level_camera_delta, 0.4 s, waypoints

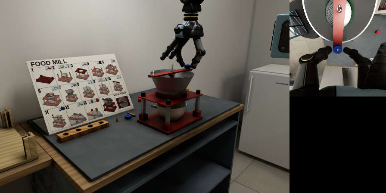R 190 136 958, 0 100 1, -68 -1 73, 35, tips 0 -31 176, 30 124 157, 0 28 178, -30 124 157. Base. Camera 393, 0 29 96, 100 0 0

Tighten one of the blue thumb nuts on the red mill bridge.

R500502500500398499500t500500500i500500500m500500500r500500500 B500500500
